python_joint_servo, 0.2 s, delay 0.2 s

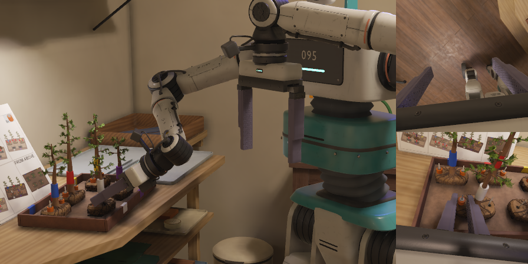R joints 65 48 -99 108 16 -102 123, 509 -382 58, 50 -67 -54, -80 -60 0, 20. L joints 106 42 -86 109 -74 99 -111, 408 166 271, 0 0 -100, 0 -100 0, 128. Torso joints 402. Base. Camera 1206 1099 559, -55 -81 -20, -82 57 -2
right.servo_j([1.131, 0.832, -1.726, 1.887, 0.276, -1.777, 2.150])
right.gripper.move(0.020)
left.servo_j([1.851, 0.735, -1.508, 1.909, -1.290, 1.735, -1.937])
left.gripper.move(0.128)
torso.move(0.402)
base.move(0.000, 0.000, 0.000)

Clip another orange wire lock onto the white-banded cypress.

right.servo_j([1.152, 0.854, -1.707, 1.906, 0.291, -1.782, 2.120])
